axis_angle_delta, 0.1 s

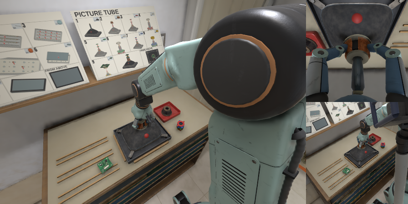R 435 -6 153, 23 1 -97, 49 86 12, 47, tips 0 -30 146, 27 17 146, -28 17 146. Base. Camera 47 165 662, 63 -40 -67, -54 -84 0

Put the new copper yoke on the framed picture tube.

rotation: 0.43 -0.90 -0.07 0.1; gripper: 4.5; thumb: 0.0 -0.1 0.0; index: 0.1 0.1 0.0; middle: -0.1 0.0 0.0
base: 0.0 0.0 0.0
